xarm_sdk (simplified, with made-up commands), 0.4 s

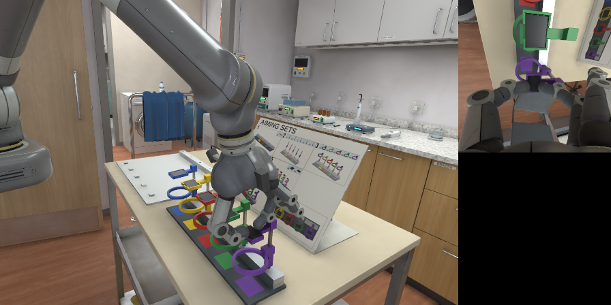R 343 -570 137, 23 -7 -97, 94 -25 24, 14, tips 0 -21 158, 30 108 170, 0 17 160, -30 95 176. Base. Camera -36 -833 431, 72 63 -29, 67 -74 5
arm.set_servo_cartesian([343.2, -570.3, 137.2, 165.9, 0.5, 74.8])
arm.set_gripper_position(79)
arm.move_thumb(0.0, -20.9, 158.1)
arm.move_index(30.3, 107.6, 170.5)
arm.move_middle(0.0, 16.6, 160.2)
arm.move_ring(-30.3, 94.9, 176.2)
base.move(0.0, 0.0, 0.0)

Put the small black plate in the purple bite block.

arm.set_servo_cartesian([342.0, -570.3, 137.1, 165.8, -0.1, 74.9])
arm.set_gripper_position(88)
arm.move_thumb(0.0, -22.5, 158.1)
arm.move_index(30.3, 107.7, 170.3)
arm.move_middle(0.0, 18.1, 160.4)
arm.move_ring(-30.3, 94.8, 176.2)
base.move(0.1, -0.1, 0.0)
